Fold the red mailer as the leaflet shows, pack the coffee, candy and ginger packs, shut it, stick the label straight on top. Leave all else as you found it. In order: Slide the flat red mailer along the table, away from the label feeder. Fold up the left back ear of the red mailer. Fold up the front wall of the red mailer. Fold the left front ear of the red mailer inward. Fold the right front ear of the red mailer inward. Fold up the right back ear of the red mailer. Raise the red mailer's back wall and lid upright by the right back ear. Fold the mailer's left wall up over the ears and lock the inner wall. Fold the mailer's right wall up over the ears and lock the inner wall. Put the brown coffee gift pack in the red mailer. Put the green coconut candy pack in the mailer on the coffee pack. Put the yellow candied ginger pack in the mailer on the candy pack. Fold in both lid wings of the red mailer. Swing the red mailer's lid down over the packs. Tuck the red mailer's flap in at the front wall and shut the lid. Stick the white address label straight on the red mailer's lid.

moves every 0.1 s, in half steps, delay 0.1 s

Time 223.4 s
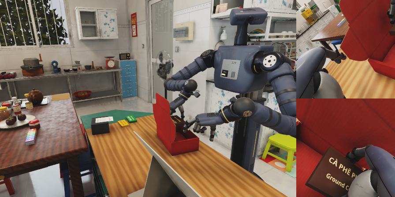C517 R539606495501600501404501471081t515500625i524595625m506596625r490543556l478542551e540571582 L554594431474594520591531474096t515512623i524394624m506393625r490460566l479461560e659587427

R505500483
hold
R499498504498500501500
hold
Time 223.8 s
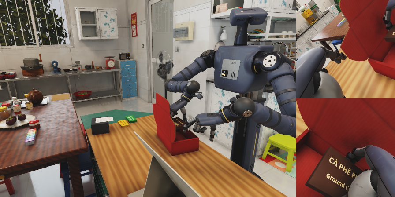C517 R540607491500600500404500471081t515500625i524595625m506596625r490543556l478542551e541572574 L554594431474594520591531474096t515512623i524394624m506393625r490460566l479461560e659588427

hold
hold
hold
hold
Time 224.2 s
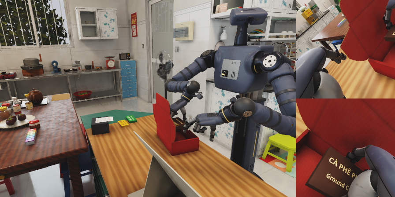C517 R540607490500600500404500471081t515500625i524595625m506596625r490543556l478542551e541572575 L554594431474594520591531474096t515512623i524394624m506393625r490460566l479461560e659588427

hold
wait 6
Rt501511501i499495501
hold
hold
